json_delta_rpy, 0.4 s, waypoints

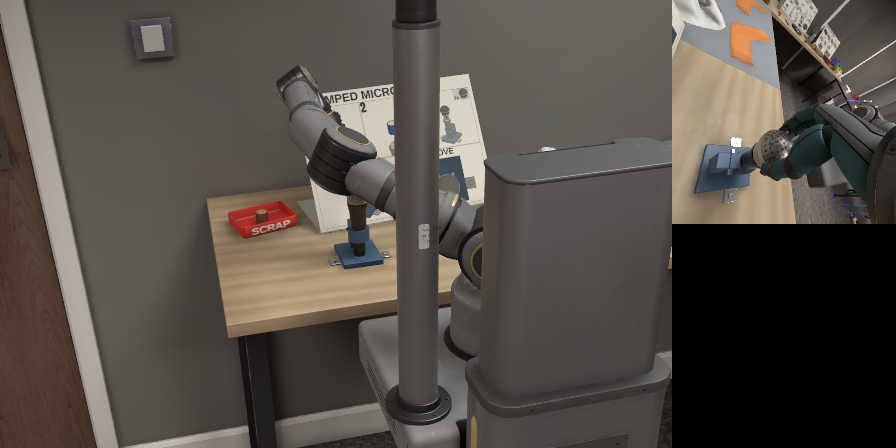R 459 114 160, 0 -1 -100, -57 -82 1, 44, tips 13 9 105, 18 66 105, 3 66 105. Base. Camera -868 413 706, 89 -17 -42, -21 -98 -5

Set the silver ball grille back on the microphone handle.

{"arm": {"position": {"x": -0.3, "y": 2.3, "z": 0.7}, "rotation": {"roll": 0.3, "pitch": -0.2, "yaw": 10.2}, "grip": 0.61, "thumb": {"thumb_x": 0.0, "thumb_y": -2.8, "thumb_z": 0.1}, "index": {"index_x": 0.4, "index_y": 2.8, "index_z": 0.4}, "middle": {"middle_x": 0.1, "middle_y": 1.5, "middle_z": 0.2}}, "base": {"forward": 0.1, "left": 0.1, "turn_left": 0.0}}
